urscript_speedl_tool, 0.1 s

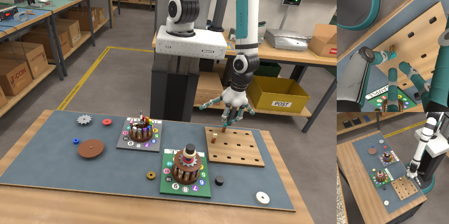R 300 535 690, 0 100 0, -5 0 -100, 23, tips 0 -20 147, 113 -37 129, 12 16 147, -12 16 146, -112 -36 129. Base. Camera 639, 5 60 80, 100 -8 0

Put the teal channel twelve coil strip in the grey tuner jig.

speedl(in_tool([0.002, -0.002, 0.020, 0.00, -0.02, 0.05]), a=5)
rq_move(217)
set_thumb([0.000, 0.000, 0.000])
set_index([0.000, 0.000, 0.000])
set_middle([0.000, 0.000, 0.000])
set_ring([0.000, 0.000, 0.000])
set_little([0.000, 0.000, 0.000])
set_base([0.000, 0.000, 0.00])
